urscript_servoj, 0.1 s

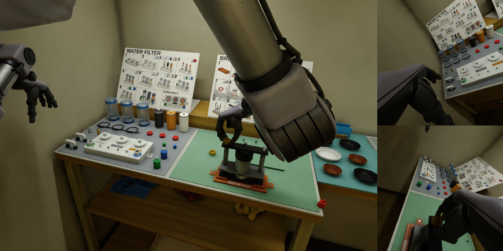R joints -5 35 96 62 -65 -50, 417 -392 156, -1 -1 -100, 69 73 -1, 20, tips 14 31 123, 22 67 125, 5 64 124, -11 41 60, -27 38 55. L joints -5 -12 117 -9 -74 -5, 436 223 235, 0 0 -100, -100 0 0, 96, tips 15 12 123, 26 -105 124, 5 -106 125, -16 -106 122, -40 -102 103. Torso joints 720. Base. Camera -274 -277 569, 88 2 -47, 3 -100 1
servoj([-0.0833, 0.6133, 1.6678, 1.0809, -1.1273, -0.8647]) # right
rq_move(203) # right
set_thumb([0.014, 0.031, 0.123]) # right
set_index([0.022, 0.067, 0.125]) # right
set_middle([0.005, 0.064, 0.124]) # right
set_ring([-0.011, 0.041, 0.060]) # right
set_little([-0.027, 0.038, 0.055]) # right
servoj([-0.0939, -0.2011, 2.0421, -0.1523, -1.2961, -0.0938]) # left
rq_move(0) # left
set_thumb([0.015, 0.012, 0.123]) # left
set_index([0.026, -0.105, 0.124]) # left
set_middle([0.005, -0.106, 0.125]) # left
set_ring([-0.016, -0.106, 0.122]) # left
set_little([-0.040, -0.102, 0.103]) # left
set_torso([0.720])
set_base([0.000, 0.000, 0.0000])

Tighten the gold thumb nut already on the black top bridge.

servoj([-0.1980, 0.5319, 1.7858, 0.7057, -0.9399, -0.3131]) # right
rq_move(243) # right
set_thumb([0.016, 0.042, 0.120]) # right
set_index([0.021, 0.060, 0.123]) # right
set_middle([0.005, 0.060, 0.123]) # right
set_ring([-0.011, 0.042, 0.058]) # right
set_little([-0.027, 0.039, 0.053]) # right
servoj([-0.0927, -0.2015, 2.0413, -0.1547, -1.2952, -0.0946]) # left
